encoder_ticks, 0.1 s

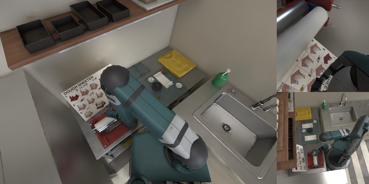R joints -54 58 135 -85 -76, 369 369 214, 89 23 -39, -25 97 -1, 10, tips 16 29 124, 15 63 126, 6 44 65. Torso joints 884. Base. Camera 9 174 971, 53 1 -85, 1 -100 0
1438,2710,3580,1086,1180,10,16,29,124,15,63,126,6,44,65,884,0,0,2048

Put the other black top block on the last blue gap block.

1361,2712,3573,1087,1176,0,16,34,123,16,58,124,6,44,65,884,0,0,2048
